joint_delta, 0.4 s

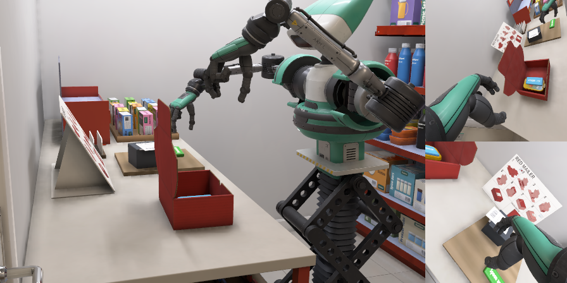R joints 57 101 -55 118 97 -48 -4, 427 -378 1030, 1 0 -100, 93 38 0, 63, tips 14 7 124, 24 86 125, 6 85 125, -10 41 66, -22 39 59. L joints 95 73 -53 89 109 -90 -23, 470 355 1246, 5 -6 -100, -70 71 -8, 50, tips 15 -14 124, 24 -79 125, 6 -80 125, -10 -40 66, -22 -39 60. Torso joints 295. Base. Camera 789 1403 1379, -25 -94 -22, -97 26 1

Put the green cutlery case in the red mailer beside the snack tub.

R490557411426452591585501t500500500i500500500m500500500r500500500l500500500 L500500500500500500500499t500500500m500501500r500500500l500500500 B500500500
